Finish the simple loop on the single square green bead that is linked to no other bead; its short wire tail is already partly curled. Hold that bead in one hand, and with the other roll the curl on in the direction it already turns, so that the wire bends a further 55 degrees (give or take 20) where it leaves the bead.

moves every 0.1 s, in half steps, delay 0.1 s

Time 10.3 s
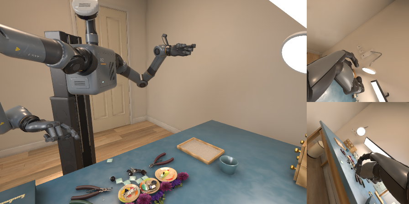C514 R413571379551581471582444490000t536577595i530610620m506540565r487538560e395480346 L550471473527495404404487474017t517477608i526430609m506456575r487460567e477530568

R483492499511510501500
R487494499508506502500
hold
R497500501
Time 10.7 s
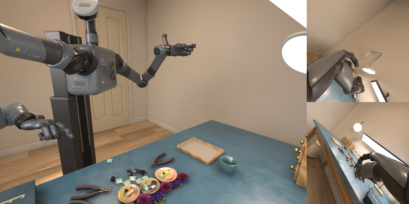C514 R410570379550583474582445483000t536577595i530610620m506540565r487538560e395479346 L550471473527495404404487474017t517477608i526430609m506456575r487460567e477530568

hold
hold
hold
L499500497497502501500
L494498489494506504500
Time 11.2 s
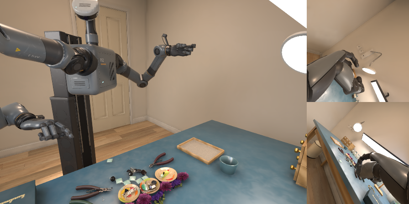C514 R410570379550583474582445483000t536577595i530610620m506540565r487538560e395480346 L550471473527495404404487474017t517477608i526430609m506456575r487460567e477530568

L488496474487512509500e506500492
L477492459478518514500e510500489
L468488445468526520500e512504484
L460484435458534529500e517506477
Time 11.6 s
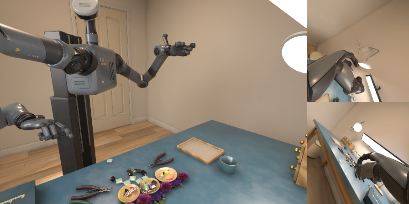C514 R410570379550583474582445483000t536577595i530610620m506540565r487538560e395480346 L546469467517484403404477487017t517477608i526430609m506456575r487460567e479530566

L453478427452538537500e520506472
L447474424445544547500e522504466
L442468422440550558500e523504460
R500500500 L445468424437554568500e526504455
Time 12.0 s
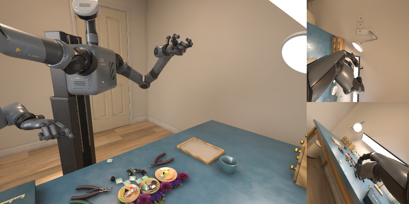C514 R410570379550583474582445483000t536577595i530610620m506540565r487538560e395480346 L535463451499450413418451529017t517477608i526430609m506456575r487460567e483532560

L450468423437556579500e527502451
L459474423440560591500e528500445
L467482420444562602500e528498440
L476498414447560612500e525496437
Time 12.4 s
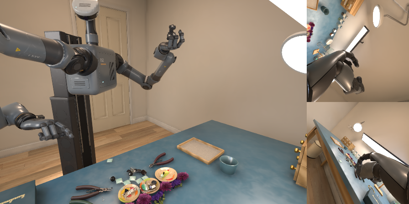C514 R410570379550583474582445483000t536577595i530610620m506540565r487538560e395480346 L526455435511418444478443579017t517477608i526430609m506456575r487460567e489532549

R500500500500502500500 L485520405457558621500e524494434
L489548391464556629500e522492431
L487578381475548634500e521488432
L478606373484542638500e518482433
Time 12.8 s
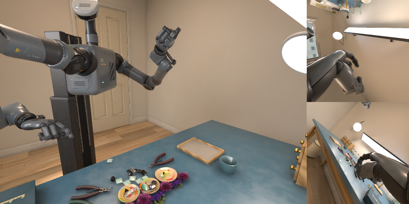C514 R410570379549583473582445482000t536577595i530610620m506540565r487538560e395480346 L525462414562436454551487585017t517477608i526430609m506456575r487460567e494531535

L467638368496534640500e517476431
L447642378504526628500e514472432
L427634391512518616500e514464433
L407620406518514608500e513456431
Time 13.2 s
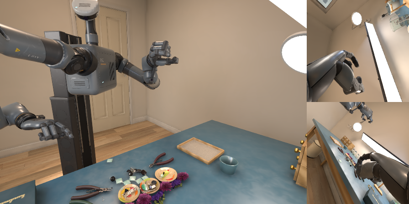C514 R410570379549583473582446482000t536577595i530610620m506540565r487538560e395480346 L517493386578510438552546572017t517477608i526430609m506456575r487460567e497527519

L393606421523510597500e512452433
L387596438527508583500e508450435
L386592455531502574500e503448437
L389594472535496567500e497452441
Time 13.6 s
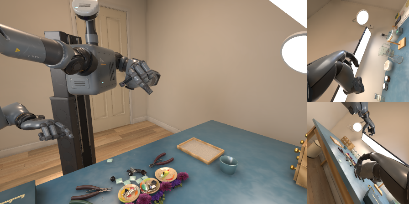C514 R410570379549583473582445482000t536577595i530610620m506540565r487538560e395480346 L493519370547566441519558579017t517477608i526430609m506456575r487460567e499518504

L397596489537492557500e494456446
L408596503538490546500e492460452
L421592514539486538500e489464457
L433584521538484533500e488462459
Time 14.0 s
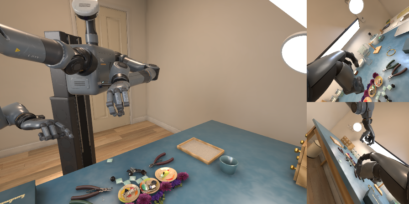C514 R410570379549583473582446482000t536577595i530610620m506540565r487538560e395480346 L469543369515594469490533594017t517477608i526430609m506456575r487460567e497507490

L445576527535484525500e489466466
L457566531531484519500e488476470
L467552529525486514500e489484477
L476540524520488509500e490486480
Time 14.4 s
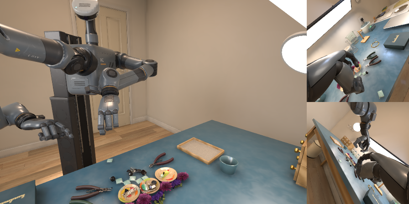C514 R410570379549583473582445482000t536577595i530610620m506540565r487538560e395480346 L459557375504599490476510597017t517477608i526430609m506456575r487460567e495502485

L484530519515492505500e493486486
L490518513510496502500e495492491
Le499494497
hold
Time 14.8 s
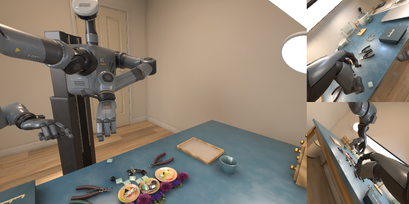C514 R410570379549583473582446482000t536577595i530610620m506540565r487538560e395480346 L455563379500600500471500596017t517477608i526430609m506456575r487460567e493500481

L502500501500500500500
hold
Lt500499500i500501500
L502508501e499494497
L505520503500498500500e501484498
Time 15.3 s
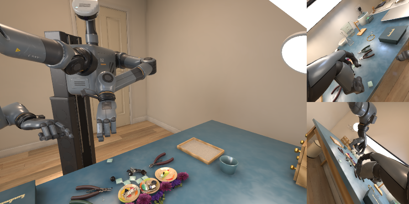C514 R410570379549583473582446482000t536577595i530610620m506540565r487538560e395480346 L456563379500600500471500596017t517476608i526431609m506456575r487460567e494499481

L510536507e502492501
L514550509500498500500e500514504
L515556509500496500500e499538511
L515558509e499544513
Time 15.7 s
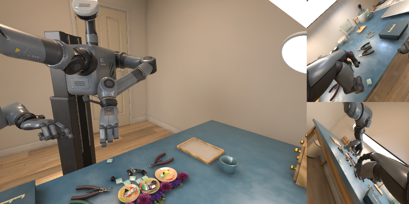C514 R410570379549583473582446482000t536577595i530610620m506540565r487538560e395480346 L458572381500600500469500595016t517476608i526431609m506456575r487460567e493502482

L514552509500498500500
L511538505e496534509
L505522503500498500500e498526510
L503508504
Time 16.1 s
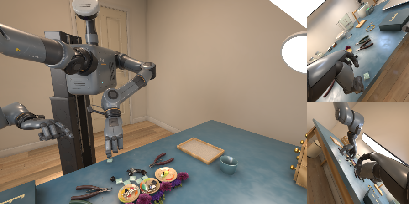C514 R410570379549583473582446482000t536577595i530610620m506540565r487538560e395480346 L461582382500600500468500595016t517476608i526431609m506456575r487460567e493509484

hold
hold
L500510500
L500522500e493528506
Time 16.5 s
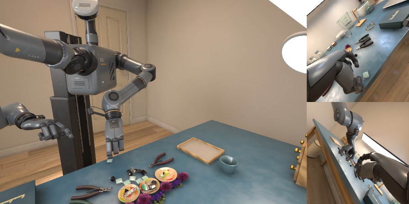C514 R410570379549583473582445482000t536577595i530610620m506540565r487538560e395480346 L461582382500600500467500594016t517476608i526431609m506456575r487460567e493509484

L498528499e489538508
L500528500e489536506
L500524500e490530507
L500522500e490528507
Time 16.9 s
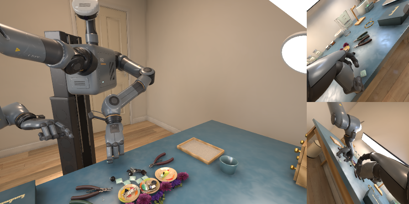C514 R410570379549583473582446482000t536577595i530610620m506540565r487538560e395480346 L461587382500600500467500594016t517476608i526431609m506456575r487460567e491515485

L498518499e490526507
L498514499e492524507
Le493522510
L502510501500500500500
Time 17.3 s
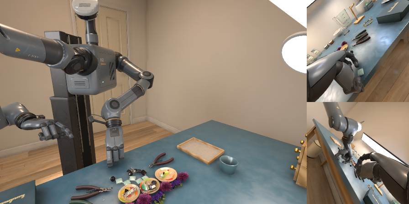C514 R410570379549583473582445482000t536577595i530610620m506540565r487538560e395480346 L461591382500600500467500595016t517476607i526431608m506456575r487460567e489522487

Li500500501
Lt500500501
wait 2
L501508503t500496501i499504501
L501506503
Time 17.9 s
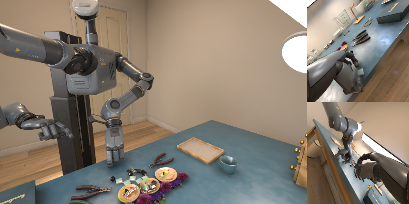C514 R410570379549583473582445482000t536577595i530610620m506540565r487538560e395480346 L461591382500600500467500595016t517476607i526432608m506456575r487460567e488523487

L502504501i499504501
Lt500497500i499505500
L502506501i499505500
Lt500498500i499505500
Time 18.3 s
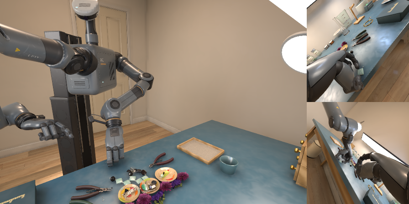C514 R410570379549583473582445482000t536577595i530610620m506540565r487538560e395480346 L461591382500600500467500595009t517472607i525438609m506456575r487460567e489522487

Lt500498500i499504500
Lt500501500i500501500
Lt501499499i500502499m500500498r500500498
Lt501498499m500500497r500500497
L501504503t501497499i500503499m500500497
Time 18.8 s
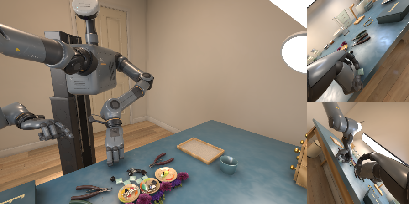C514 R410570379549583473582445482000t536577595i530610620m506540565r487538560e395480346 L461591382500600500467500595007t517471607i525440608m506456574r487460566e488523487

L501500503t500497500m500500497r500500497
L499494502m500500497
L500494500500508500500i500504499r500499498
R502500501 L500496500500516500500t501496499i500504499
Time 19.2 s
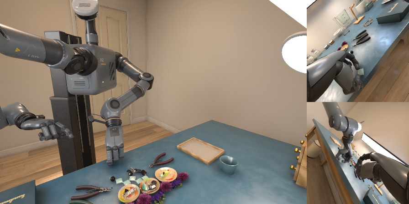C514 R410570379549583473582445482000t536577595i530610620m506540565r487538560e395480346 L461590382500600500468500595006t517470607i525441608m506456570r487460563e489522487

R511506505 L500498500500526500500
R524516511 L499498502500532500500
R538526518 L500500504500534500500
R547534522 L500500504500536500500e512486508
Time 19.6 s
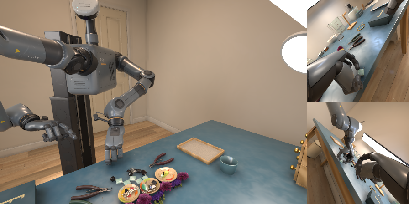C514 R414572381549583473582446482000t536577595i530610620m506540565r487538560e395481346 L461590382500600500488500599006t517470607i525441609m506456569r487459562e491519488

R553538525 L500500504500538500500e507494508
R553538523500502500500 L500500504500536500500e505496504
R551540517 L498500504502536501500e504492502
R550542515 L498500504502536501500
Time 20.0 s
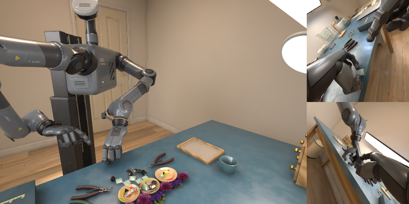C514 R425581385549583473582445481000t536577595i530610620m506540565r487538560e392489345 L461590383500600500515500599006t517470607i525441609m506456569r487459562e493517489

R550546510 L498500504500536500500e504480491
R548544507 L500500504500536500500e501492494
R533532505 L498500504500536500500e495502496
R521518503 L498500504500534500500e493508497
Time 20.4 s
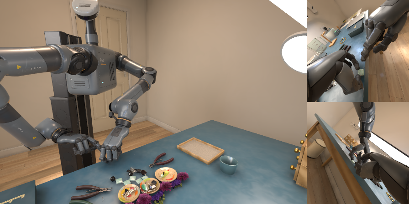C514 R435590387549583473582445482000t536577595i530610620m506540565r487538560e391499346 L460590384500600500541500591006t517470608i525441609m506456569r487459562e493514488

R509510500 L498500504500530500500
L498500504500522500500
hold
hold
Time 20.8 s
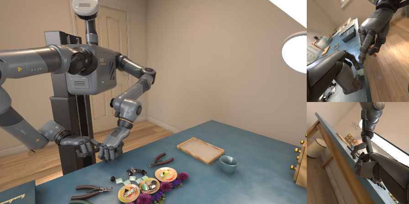C514 R437592387549583473582445482000t536577595i530610620m506540565r487538560e391501346 L460590384500600500558500582006t517470608i525441609m506456569r487459562e492515486

hold
R501500503 L499500502
R504502502 L498500504
R506504501 L498500504
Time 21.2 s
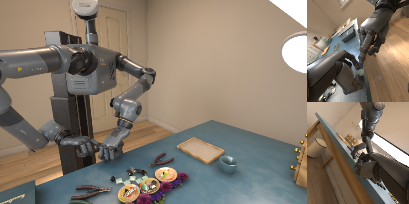C514 R437592388549583473582445481000t536577595i530610620m506540565r487538560e391501346 L460590385500600500558500582006t517470608i525441609m506456569r487459562e492515486

R508506502 L498502504
R505506503
R504504502 L499504502
hold
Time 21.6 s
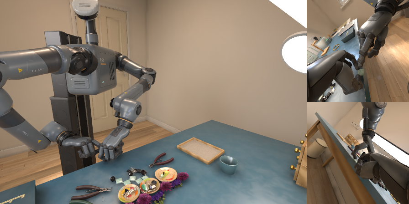C514 R439593388549583473582445482000t536577595i530610620m506540565r487538560e391502346 L460590385500600500558500582006t517470607i525441609m506456569r487459562e492515487

hold
hold
R500500500 L500502500i500504498
R502502501 L501500498
R504504502
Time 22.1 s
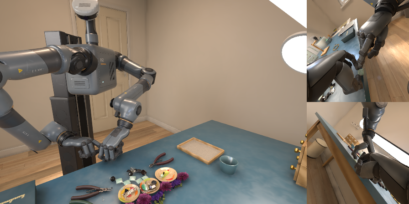C514 R439593388549583473582445482000t536577595i530610620m506540565r487538560e391503346 L460590385500600500558500582006t517470608i525441609m506456569r487459562e492515487

R504504500 L502502496
L501504498
R502502501 L500508500
L500510500
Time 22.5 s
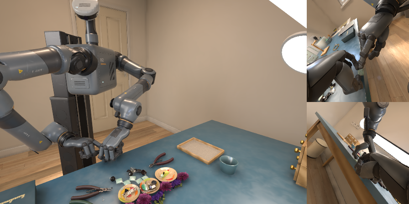C514 R440594388549583473582445481000t536577595i530610620m506540565r487538560e391503346 L460590385500600500558500582006t517471608i525441609m506456569r487459562e492515486

L500512500
R501500498
hold
hold
hold
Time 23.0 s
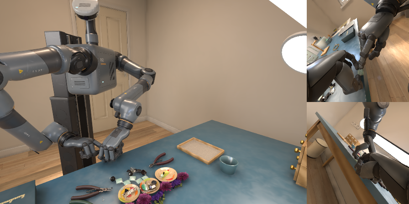C514 R440594388549583473582445482000t536577595i530610620m506540565r487538560e391504347 L460590385500600500558500582006t517470607i525441608m506456569r487459562e492515486

R499502497
R498506499
R498506499
R496506498
R496506498
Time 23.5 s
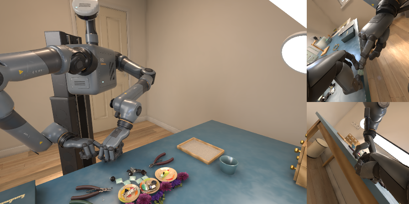C514 R439595388549583473582445482000t536577595i530610620m506540565r487538560e391504347 L460590385500600500558500582006t517470607i525441608m506456569r487459562e492515486

R496506500
R496508500i500498501
hold
R499506497
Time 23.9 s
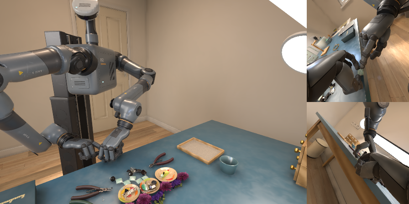C514 R438596388550582473581445482000t536577595i530613619m506540565r487538560e390505347 L460590385500600500558500582006t517470607i525441608m506456569r487459562e492515486

Ri499495502
Ri499494503
hold
Ri499492503
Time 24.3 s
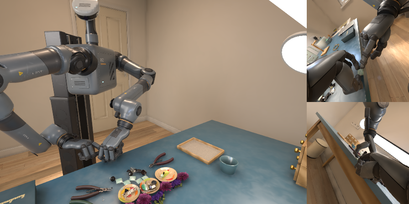C514 R438596388550582473581444482000t536577595i530614619m506540565r487538560e390505347 L460590385500600500558500582006t517470607i525441608m506456569r487459562e492515486

Ri499491503
hold
R504500497i499492503
R511494496
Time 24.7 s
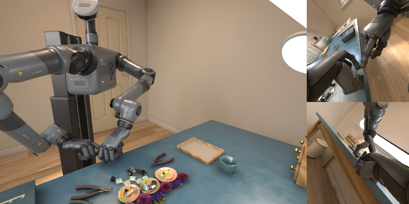C514 R438596388550582473581444482000t536577595i529609621m506540565r487538560e390505347 L460590385500600500558500582006t517470607i525441608m506456569r487459562e492515486

R513492495
R513496495
R511502496i500500501
R508506497i500501500
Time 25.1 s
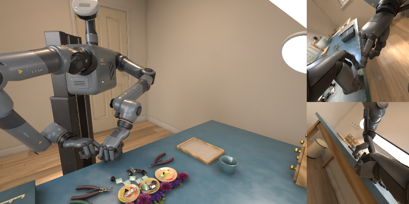C514 R439594388550582473581445482000t536577595i529602623m506540565r487538560e391504347 L460590385500600500558500582006t517470607i525441608m506456569r487459562e492515486

R504510495i500503499 L500512500
R502514496i500504498
R501514498i500504499
R501514498i500504498
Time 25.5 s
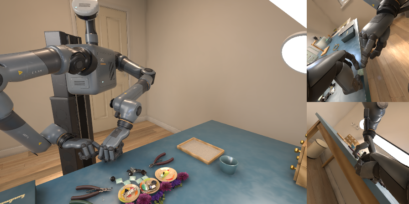C514 R438595388551582473581444482000t536577595i529606622m506540565r487538560e390505347 L460590385500600500558500582006t517470607i525441608m506456569r487459562e492515486

R501514498i501505498
R501514498
hold
hold
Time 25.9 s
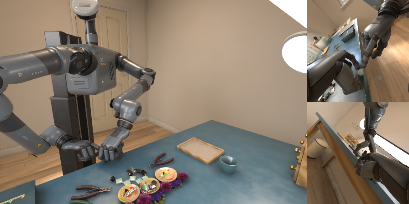C514 R437597388551582472581444482000t536577595i530613619m506540565r487538560e389506348 L460590385500600500558500582006t517470607i525441608m506456569r487459562e492515486

hold
R504500500i500498501
R503494499i500497501
R504490497i500497501
R502486496
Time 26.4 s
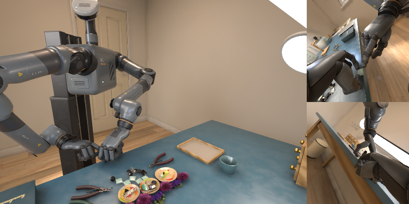C514 R437596388550582473581445482000t536577595i530611620m506540565r487538560e390505347 L460590385500600500558500582006t517470607i525441608m506456569r487459562e492515486

R504484495
R507486494 L502512501
R506490496
R505496498
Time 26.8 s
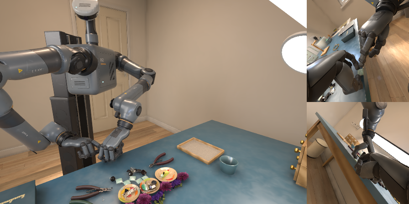C514 R438593388549583473582445482000t536577595i529610620m506540565r487538560e391502346 L460590385500600500558500582006t517470607i525441608m506456569r487459562e492515486

hold
hold
R501500498
hold
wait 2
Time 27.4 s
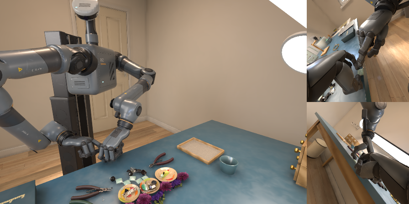C514 R439593388549583473582445482000t536577595i529610620m506540565r487538560e391502346 L460590385500600500558500582006t517470607i525441608m506456569r487459562e492515486

hold
L500512500
R501502498
R502502496
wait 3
R506504501e508504497
R511508501
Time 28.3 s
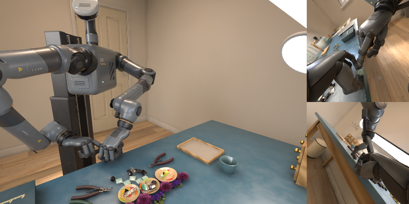C514 R439593387549583473582445482000t536577595i529610620m506540565r487538560e391502346 L460590385500600500558500582006t517470607i525441608m506456569r487459562e492515486

R512510499
R508512497
R504510497
R501508498
